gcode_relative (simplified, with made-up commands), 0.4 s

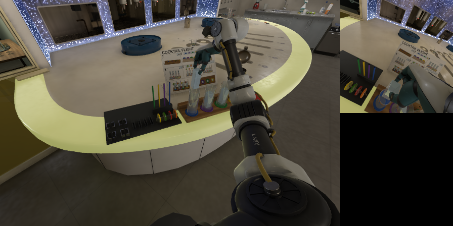R 519 -544 288, 6 25 -97, 97 -24 0, 17, tips 15 24 124, 15 68 125, 6 45 63, -10 43 56, -22 42 51. Base. Head -35 41. Camera 65 -55 595, 60 -43 -67, -58 -81 0

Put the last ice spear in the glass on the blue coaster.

G91 G1 X-1.1 Y-1.0 Z-14.4 A0.0 B0.8 C0.5 S2.2
